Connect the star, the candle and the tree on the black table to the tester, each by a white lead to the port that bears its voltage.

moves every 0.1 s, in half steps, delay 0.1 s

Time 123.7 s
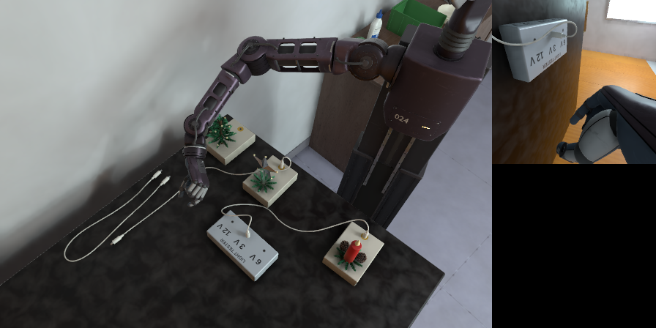C555 R452731375443559443571500429016t512520604i513560605m505537562r491533556l482533550e504677461

B549453499
B548455499
B545457499
B541461499
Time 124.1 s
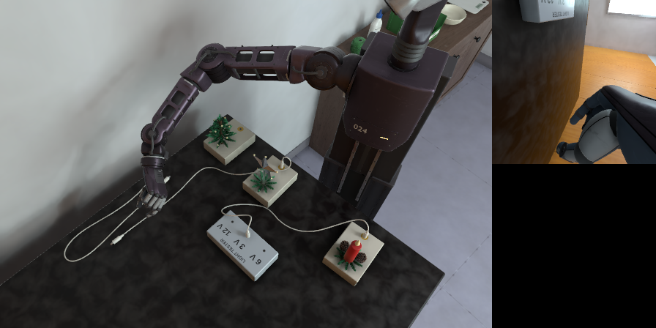C555 R428731367443559443570500429016t512520604i513560605m505537562r491533556l482533550e477677453

B535466499
B529473499
B521480499
B513488500
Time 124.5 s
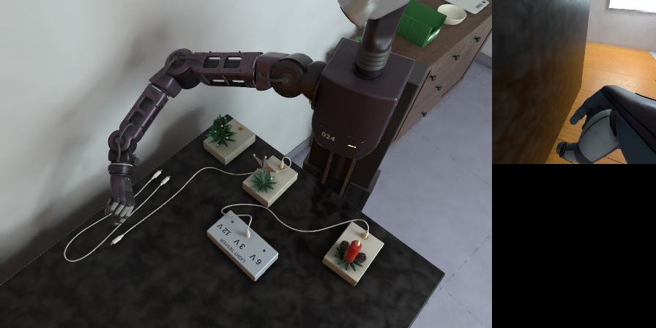C555 R411731363443559443570500429016t512520604i513560605m505537562r491533556l482533550e460677448

hold
hold
hold
hold
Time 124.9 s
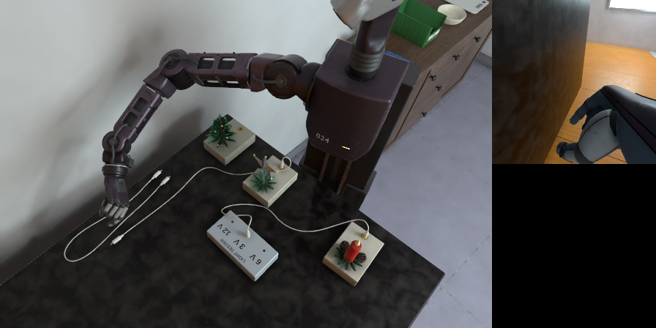C555 R411731362442559443570500429016t512520604i513560605m505537562r491533556l482533550e459677448

hold
hold
hold
hold
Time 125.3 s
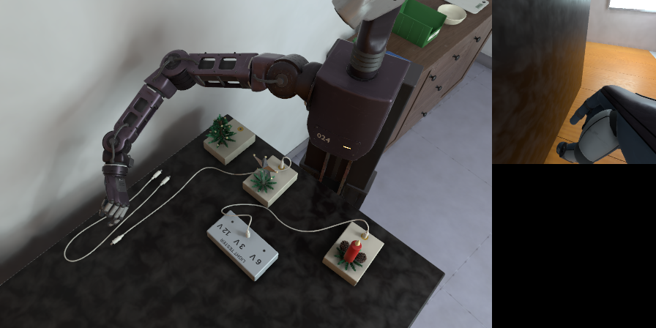C555 R410731362443559443570500429016t512520604i513560605m505537562r491533556l482533550e459677447

hold
hold
R500522500502498498500
R500548500504498496500
